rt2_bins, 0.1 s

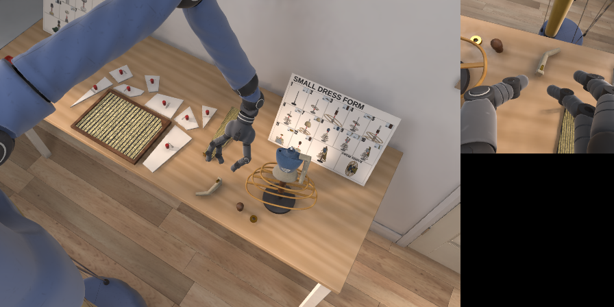R -74 -816 856, -14 59 -79, 93 36 11, 54, tips 0 -26 176, 15 71 178, -15 28 178. Base. Camera -601 -327 2087, 38 -36 -85, -69 -73 0

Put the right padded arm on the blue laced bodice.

0 128 130 126 132 125 129 165 128 128 128 128 128 128 128 128 128 128 128 128
